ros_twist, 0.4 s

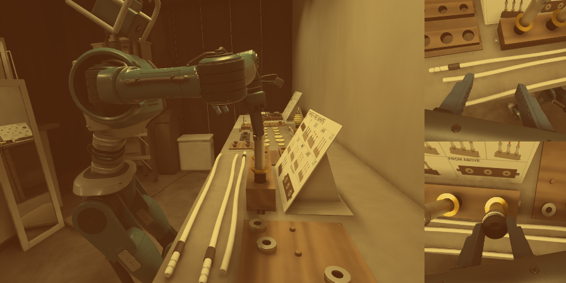R 452 -134 238, 15 1 -99, 0 -100 -1, 32. L 407 280 264, 37 -31 -87, -63 -78 1, 60. Base. Camera 229 -871 388, 10 97 -23, 99 -12 -7

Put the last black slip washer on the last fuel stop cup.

right_twist: {linear: {x: 0.009, y: 0.002, z: -0.011}, angular: {x: 0.00, y: 0.33, z: 0.02}}
right_gripper: {position: 0.000}
left_twist: {linear: {x: 0.000, y: 0.000, z: 0.000}, angular: {x: 0.00, y: 0.00, z: 0.00}}
left_gripper: {position: 0.060}
cmd_vel: {linear: {x: 0.000, y: 0.000}, angular: {z: 0.000}}
